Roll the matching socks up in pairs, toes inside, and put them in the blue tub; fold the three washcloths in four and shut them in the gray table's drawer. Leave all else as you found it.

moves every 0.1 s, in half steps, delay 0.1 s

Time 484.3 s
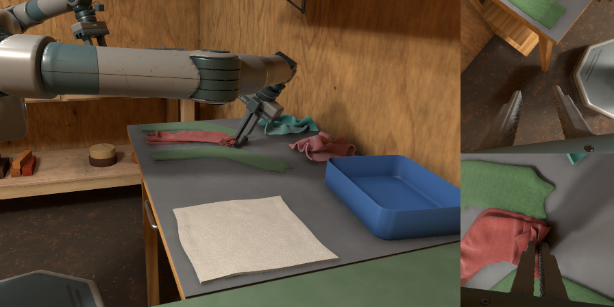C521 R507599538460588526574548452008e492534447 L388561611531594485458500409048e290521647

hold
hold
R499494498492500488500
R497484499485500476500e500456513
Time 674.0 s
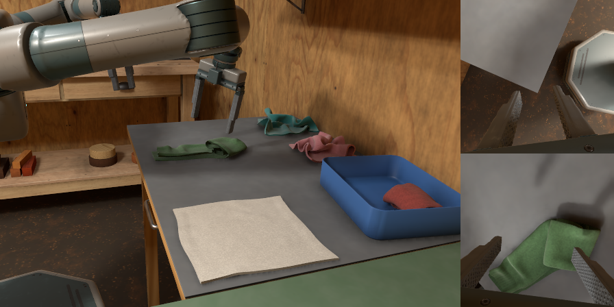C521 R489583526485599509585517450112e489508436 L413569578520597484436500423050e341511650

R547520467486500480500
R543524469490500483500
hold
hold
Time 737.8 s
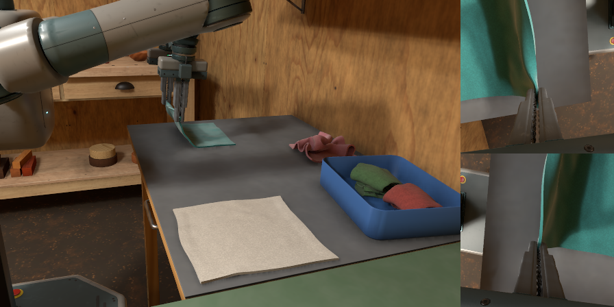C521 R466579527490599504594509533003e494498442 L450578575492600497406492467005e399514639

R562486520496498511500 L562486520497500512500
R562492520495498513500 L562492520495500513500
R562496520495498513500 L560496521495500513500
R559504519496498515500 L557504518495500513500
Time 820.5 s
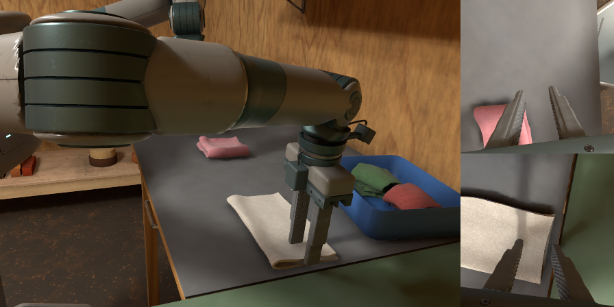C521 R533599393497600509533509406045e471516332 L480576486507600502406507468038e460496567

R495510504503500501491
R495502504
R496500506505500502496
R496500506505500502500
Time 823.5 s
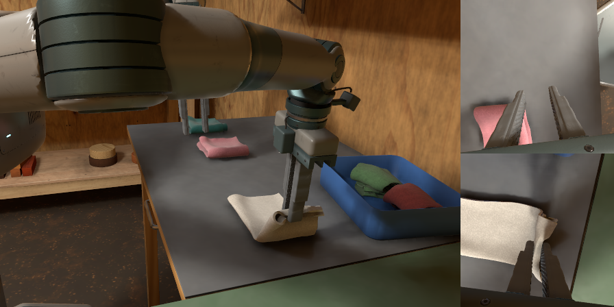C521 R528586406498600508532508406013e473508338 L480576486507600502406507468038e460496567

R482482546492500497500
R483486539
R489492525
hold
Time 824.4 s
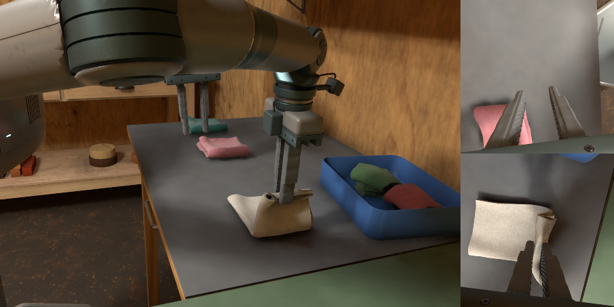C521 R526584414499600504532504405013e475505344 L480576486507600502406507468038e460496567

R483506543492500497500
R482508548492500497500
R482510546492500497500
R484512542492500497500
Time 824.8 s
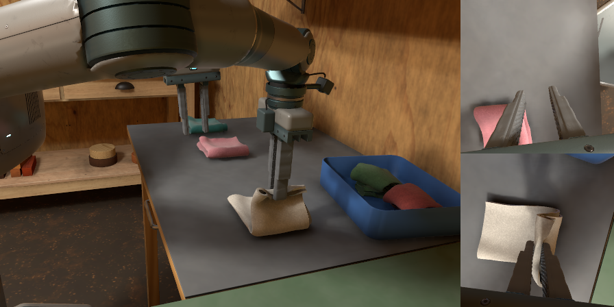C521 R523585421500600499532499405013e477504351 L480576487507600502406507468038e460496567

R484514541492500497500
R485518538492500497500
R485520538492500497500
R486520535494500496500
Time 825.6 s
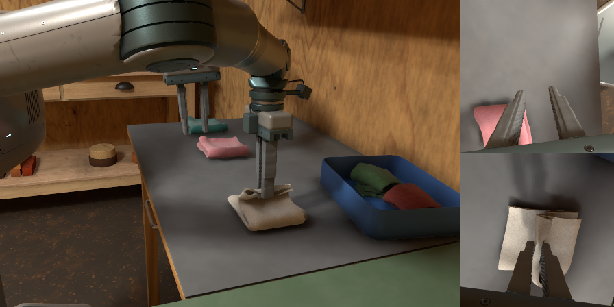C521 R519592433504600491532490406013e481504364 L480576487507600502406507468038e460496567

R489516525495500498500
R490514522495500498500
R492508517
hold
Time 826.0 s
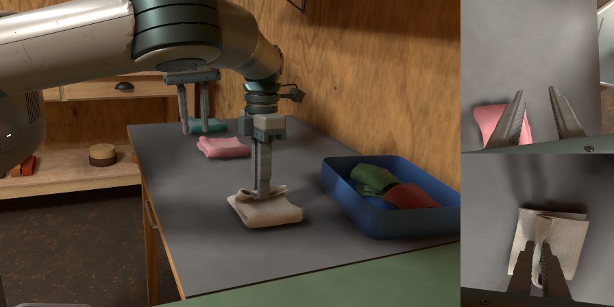C521 R518594437504599487532487406013e483505370 L480576487507600502406507468038e460496567

hold
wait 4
R498498496
hold
hold
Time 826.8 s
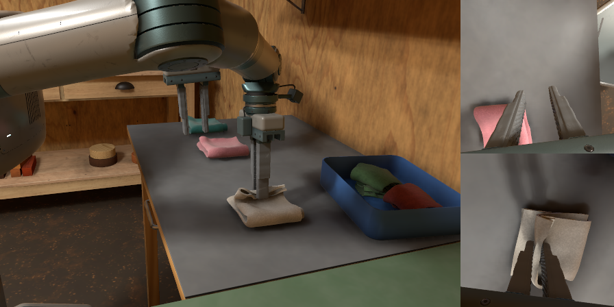C521 R518594437505599487532486406013e483505370 L480576487507600502406507468038e460496567

hold
hold
R498498501505500502509
R497498503511500504519
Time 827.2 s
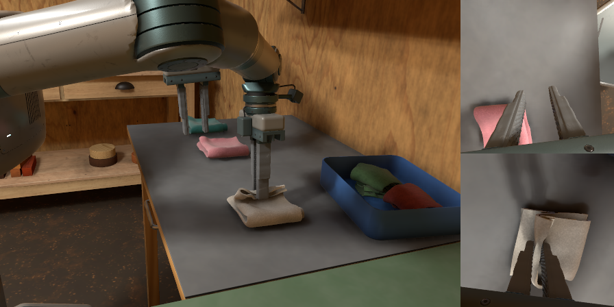C521 R518594437504599488532487406022e483505370 L480576487507600502406507468038e460496567

R496498506516500506500
R497498508518500505508
R499498512518500505500
R498498514518500505500
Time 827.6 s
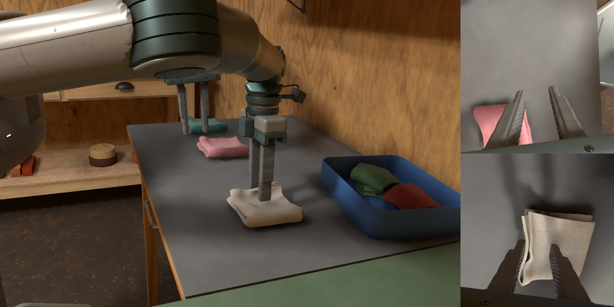C521 R518594439501600497532496405040e482507365 L480576487507600502406507468038e460496567

R500498520520500506500
R500498524521500508500
R503496530521500508500
R503498534521500508500
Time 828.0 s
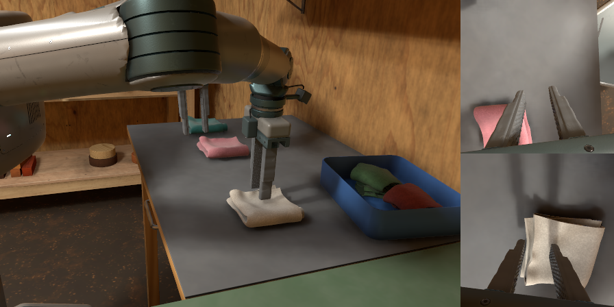C521 R518594442497600508532508406040e483511362 L480576487507600502406507468038e460496567

R503496540521500508500
R503496540520500506500e504520505
R501492535518500505500e503518503
R499486522515500504500
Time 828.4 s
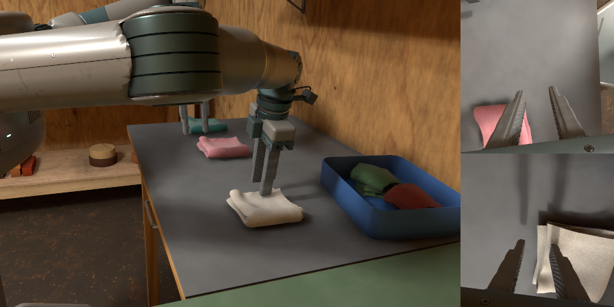C521 R519594449493598519532520407040e483514362 L480576487507600502406507468038e460496567

R495472509
R495458494
R493448481497500499500
R495446469492500497500
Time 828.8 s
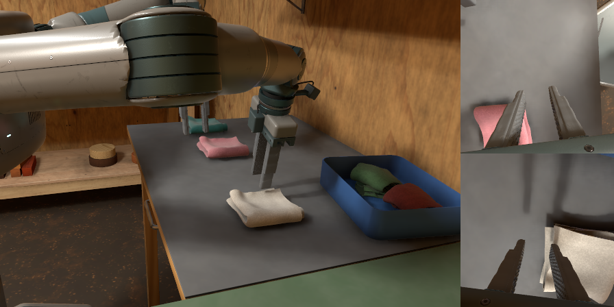C521 R518589449492597522532524408040e482513360 L480576487507600502406507468038e460496567

R494450459487500495500
R494454445484500494500
R496454434484500494500
R497456427484500494500
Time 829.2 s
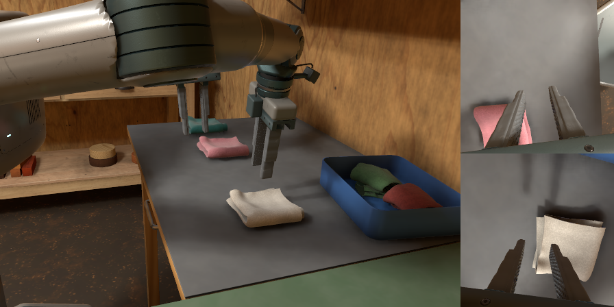C521 R518581442495599515532516407040e480506357 L480576487507600502406507468038e460496567

R497468442
hold
hold
hold
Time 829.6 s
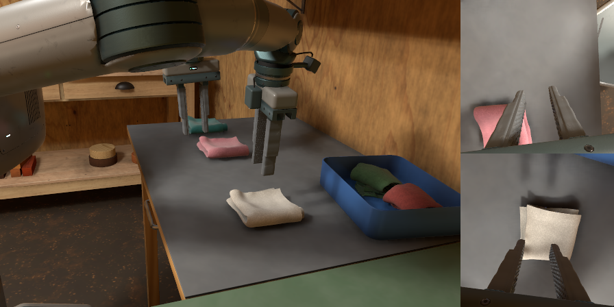C521 R518577434497599510532511406040e478503353 L480576486507600502406507468038e460496567

hold
hold
B497500502
B489499507
B478497514
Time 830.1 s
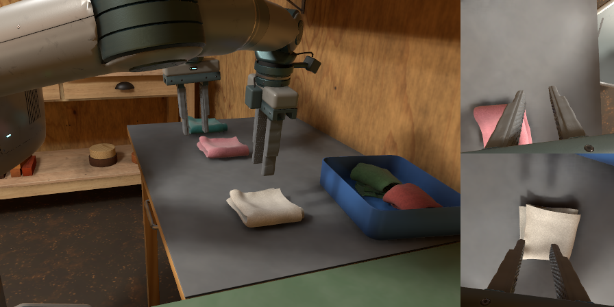C521 R517577435497599510533511406040e477503354 L479576487507600502406507467038e457496568

B466496521
B455495527
B446494532
B440492537
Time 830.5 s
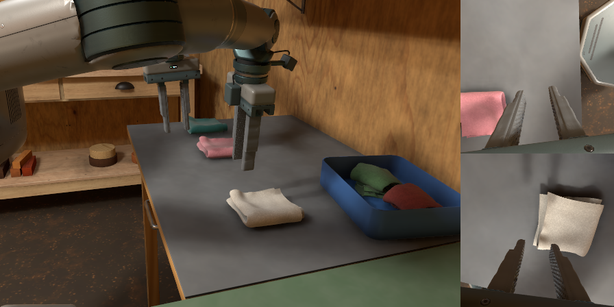C521 R502577443496599510539511408040e466502360 L461576493507600503408507461038e430495572

L499498498 B435492540
B433491542
B434491541
B436491540
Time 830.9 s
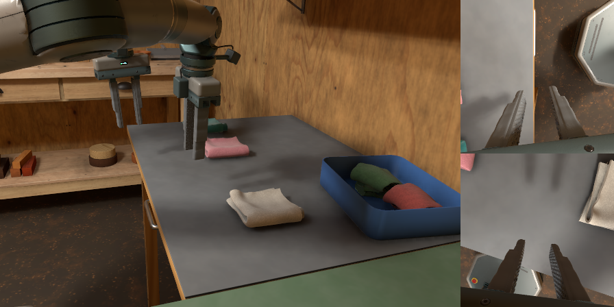C521 R474577455495599509549511414040e448503369 L427576500506600503413507451038e387496575

B441493537
B448494533
B456495527
B466496521
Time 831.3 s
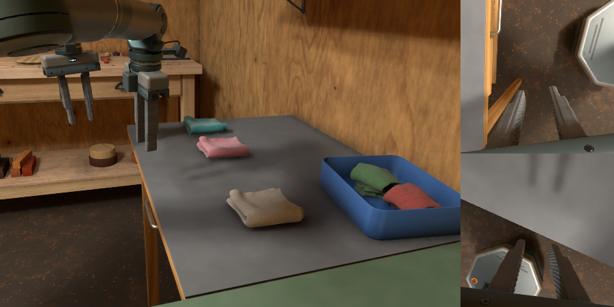C521 R449577463494599509558510419040e433503375 L397576502506600504419507442038e352496574

B478497514
hold
hold
hold
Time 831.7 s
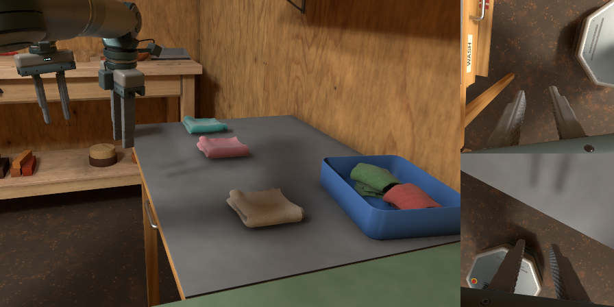C521 R440577465494599509561510421040e429503376 L388576502506600504421508439038e344496573

hold
hold
hold
hold
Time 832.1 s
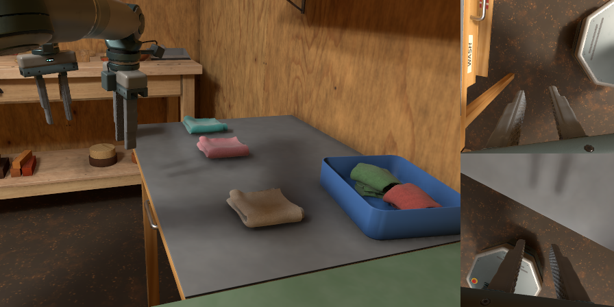C521 R441577465494599509561511421040e429503375 L388576502506600504421507439038e344496573

hold
R523500483498486496500
R545500468498472492504
R565502454497462488500
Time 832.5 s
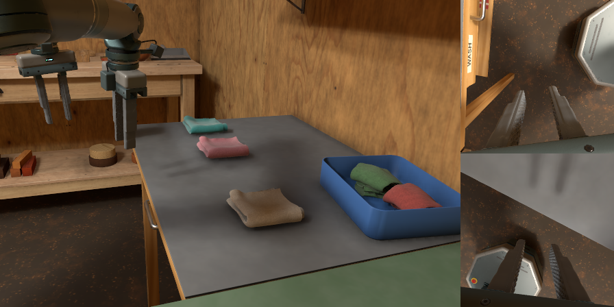C521 R442577464494600508563510423043e429503374 L388576502506600504421507439038e344496573

R571504449497458488500
R573506448496458486500
R574504450496458486504
R572504451496456486500
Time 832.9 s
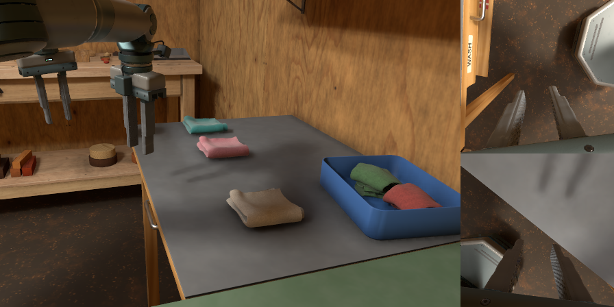C521 R454578456499600506580504440048e430505370 L388576502506600504421507439038e344496573

R574502450496456486500
R574504450496456486500
R574504450496458486503
R573504453496458486500
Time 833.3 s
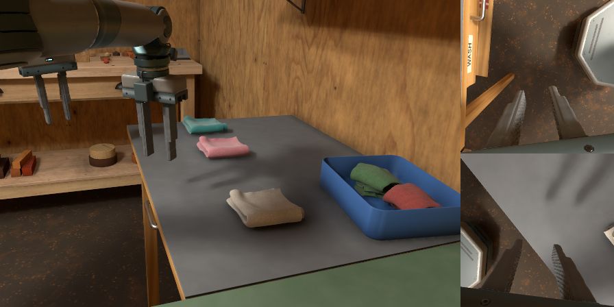C521 R467579448505600504592497462051e430508366 L388576502506600504421507439038e344496573

R573502453496458486500
R573502453496456486500
R573502453496456486504
R574504450496456486500e499508483
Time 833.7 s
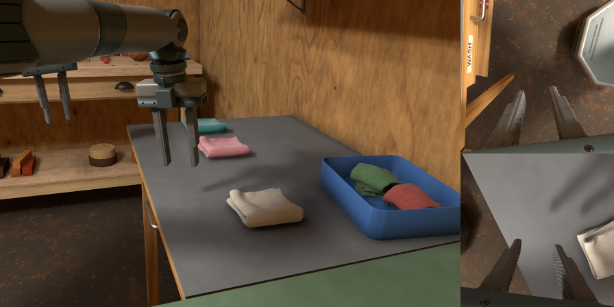C521 R479580441511599504598489485055e430510363 L388576502506600504421507439038e344496573

R575504452496458486500e500510485
R573502453496458486500
R573502453496458486503
R573502453496458486500
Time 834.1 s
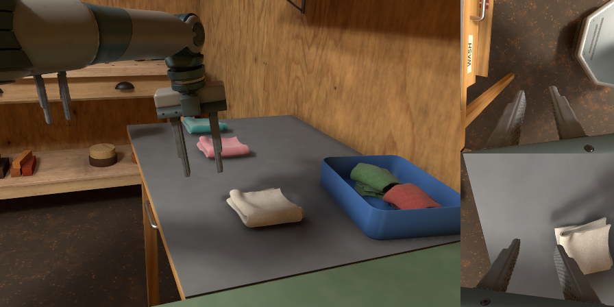C521 R491581433517598505598482510058e430511359 L388576502506600504421507439038e344496573

R569504455496458486500
R549502468498470490500 L497498499
hold
hold
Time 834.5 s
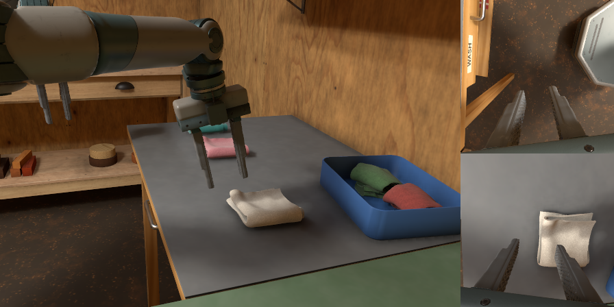C521 R502582427522597508592477531058e430514357 L388576502506600504421507439038e344496573

R499496498
R497498499499500498500
hold
hold
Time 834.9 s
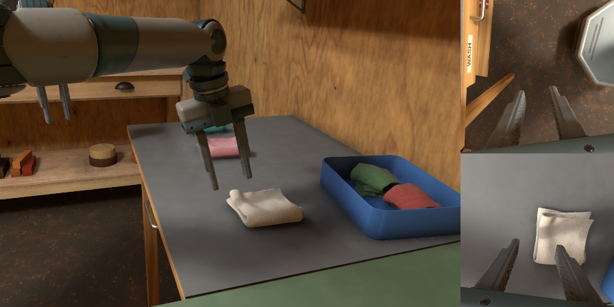C521 R502581426522597508592476532058e430514357 L388576502506600504421507439038e344496573

L516510486505508491500
L533522471510514480500
L547534458516522473500
R499498498 L552538456517522470500
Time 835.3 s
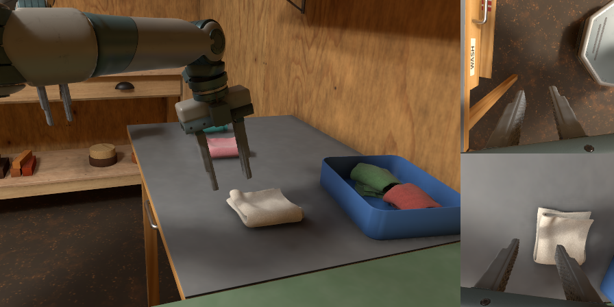C521 R502581426523597508592476532058e430513357 L391578500512599507419514443038e349496569

L553542458517524470500
L554542460517524470496
L557544461516524468500
L557546462514524469500
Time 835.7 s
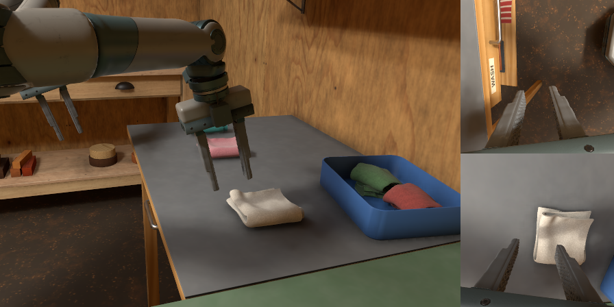C521 R502582426523597508592476532058e430513357 L401585493529595514416533457034e360498560

L560548463512520468500
L558548464509518467500
L561550465506516464500
L562552467503514463500e539566475
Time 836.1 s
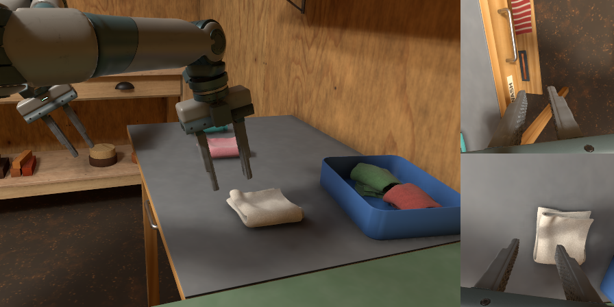C521 R502582426523597508592476532058e430513357 L411593487547587516419550469034e368506554

L563556469501514464500
L565558470501512464500
L566560472501512464500
L567562473501512464496
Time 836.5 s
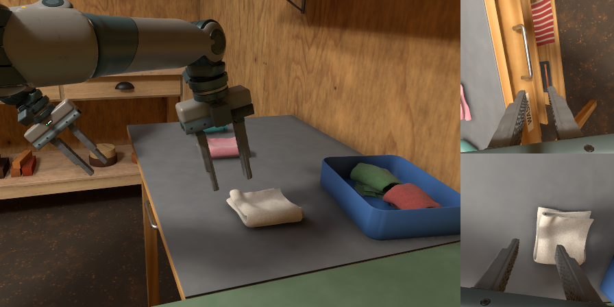C521 R502582426523597508592476532058e430514357 L421603482564576513428565476034e374519549

L568562475499514465500
Re502502508 L569564477499514465495e512596483
L570568479500514462500e509598482
L567566482501512464500e507594481
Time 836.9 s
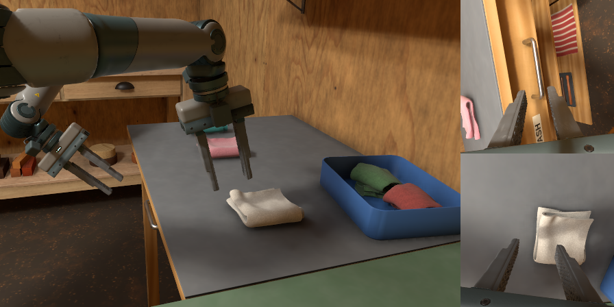C521 R502582426523597508592476532058e430513357 L433613477578562508441578480034e377534546

L548548489
L524526495500506487500
L507506501499502494500
hold
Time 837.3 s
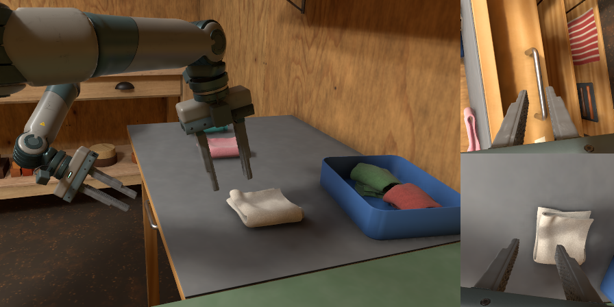C521 R502582426523597508592476532058e430513357 L441621475586551504450585483029e378543544

L499498503
hold
hold
hold
hold
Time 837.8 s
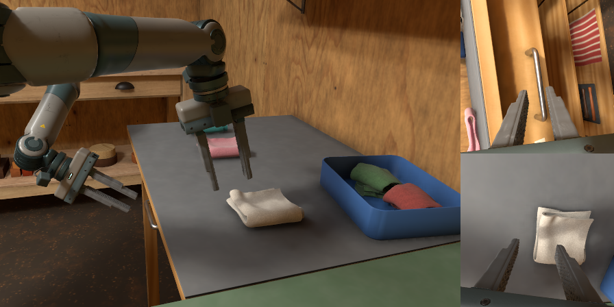C521 R502582426523597508592476532058e430513357 L441621475586550504451586483029e377543545

hold
L499498503
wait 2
L516510501
L534522502
L545532501
L545532501e508514483
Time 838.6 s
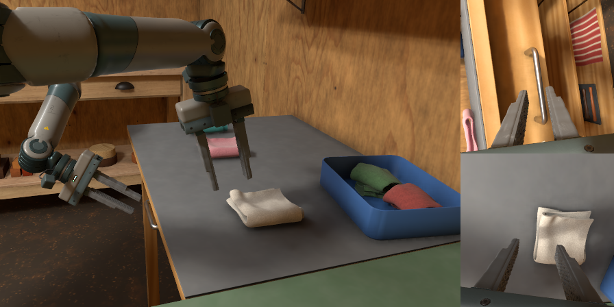C521 R502582426523597508592476532058e430513357 L445624475586550504451586483029e378545544

L538528502
L534522502
L529518502
L527516501
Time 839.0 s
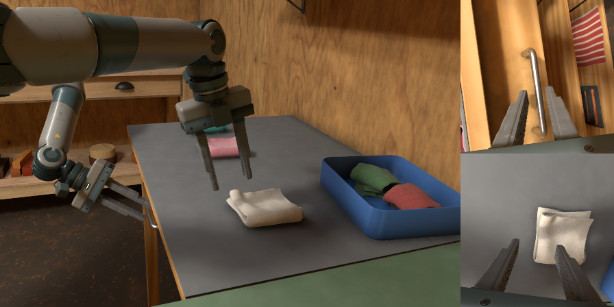C521 R502582426523597508592476532058e430513357 L452628476586550504451586483029e379547541

L523512502
L519510502
hold
L504502500
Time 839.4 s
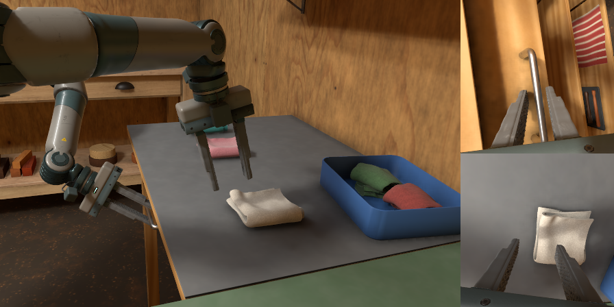C521 R502582426523597508592476532058e430513357 L455631476586550504451586483029e379548540

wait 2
L498498501
hold
L498498501500500500490
hold
L498500501500500500481
L496500500
L496502500500500500471
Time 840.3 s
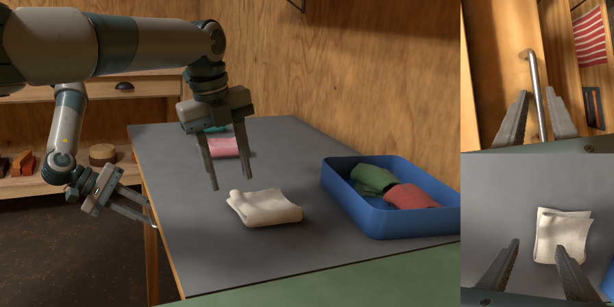C521 R502582426523597508592476532058e430513357 L456631476586550504451586483021e379548540

hold
hold
hold
L488500497
L478500495
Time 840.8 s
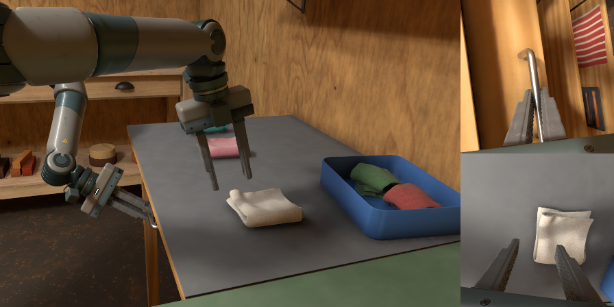C521 R502582426523597508592476532058e430513357 L455631476586550504451586483012e379549540

L469500490
L465500490e501504497
L465500490e502504495
L466500489
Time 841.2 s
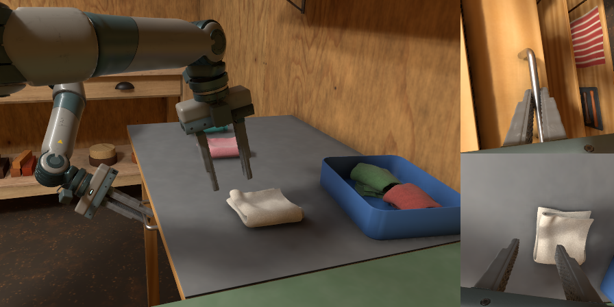C521 R502582426523597508592476532058e430513357 L451631474587550504451586483012e379549540

L466500489
L467500491
L474500492
hold
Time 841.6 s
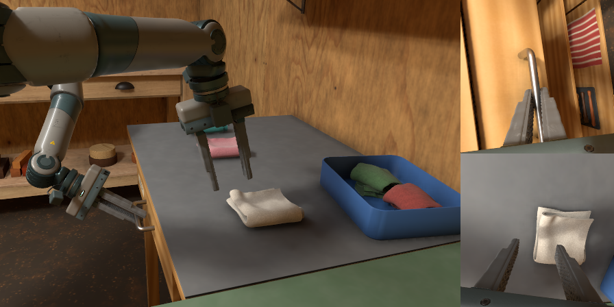C521 R502582426523597508592476532058e430513357 L447631473587550504451586483012e379550540

hold
hold
L467500491
L443500482e501512493
L423500476e500520491
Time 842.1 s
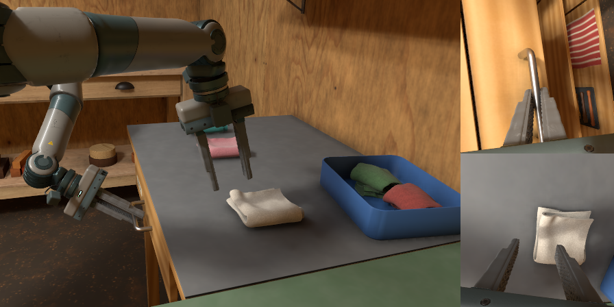C521 R502582426523597508592476532058e430513357 L445631472587550504451586483012e379552540

L419500473e501522488
L422500474e500526487
L426500477e501524484
L430500477e501524484
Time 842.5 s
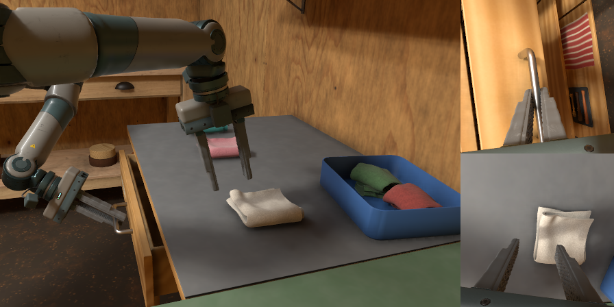C521 R502582426523597508592476532058e430513357 L433631468587550504452586483012e379555538

L433500478e501524484
L435500479e500526485
L438500480
L441500481e490540493
